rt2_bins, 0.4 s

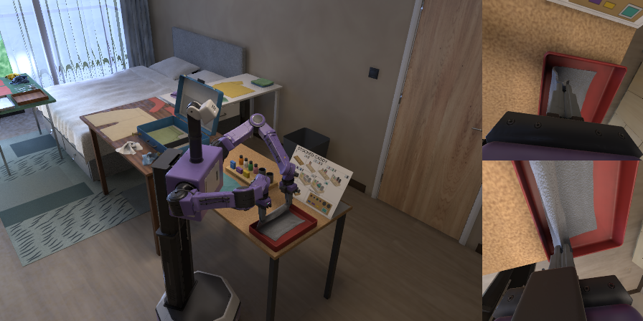R 373 92 918, 8 -10 -99, 83 -54 13, 4. L 484 265 924, 12 -3 -99, 84 -53 12, 5. Base. Camera 714 -1452 2207, -25 82 -51, 96 29 1

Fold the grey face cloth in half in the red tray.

0 142 120 123 106 105 127 252 142 119 121 116 99 132 255 128 128 128
